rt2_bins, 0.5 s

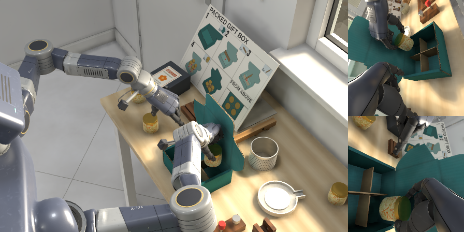R 622 -24 933, 34 -24 -91, 57 82 0, 31, tips 15 15 124, 16 78 125, 7 45 63, -10 43 56, -22 42 51. L 565 162 932, 22 13 -97, -50 87 0, 71, tips 16 12 123, 15 -105 124, 6 -43 74, -10 -40 66, -21 -39 60. Base. Camera 60 -774 2104, 33 59 -74, 86 -50 -1

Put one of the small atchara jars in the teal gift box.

0 129 126 78 128 128 128 212 128 128 128 128 128 128 128 128 128 128 128 128 128 128 128 128 128 128 128 128 128 67 128 128 128 128 128 128 128 128 128 128 128 128 128 128 128 128 128 128
